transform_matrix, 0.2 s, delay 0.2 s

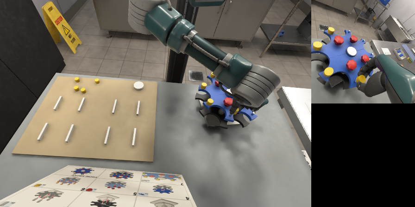R 562 -13 176, 1 0 -100, -47 88 0, 13, tips 15 31 124, 24 58 125, 6 60 125, -10 43 56, -22 42 50. Base. Camera 808 -357 611, -58 13 -81, 17 98 4
matrix: -0.883 -0.469 0.008 0.562 -0.469 0.883 0.002 -0.013 -0.008 -0.002 -1.000 0.176; gripper: 0.013; thumb: 0.015 0.031 0.124; index: 0.024 0.058 0.125; middle: 0.006 0.060 0.125; ring: -0.010 0.043 0.056; little: -0.022 0.042 0.050
base: 0.000 0.000 0.000

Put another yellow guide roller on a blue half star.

matrix: -0.883 -0.469 -0.003 0.562 -0.469 0.883 0.009 -0.014 -0.001 0.010 -1.000 0.168; gripper: 0.000; thumb: 0.017 0.044 0.120; index: 0.022 0.051 0.123; middle: 0.006 0.054 0.122; ring: -0.010 0.044 0.055; little: -0.021 0.041 0.051
base: 0.000 0.000 0.001
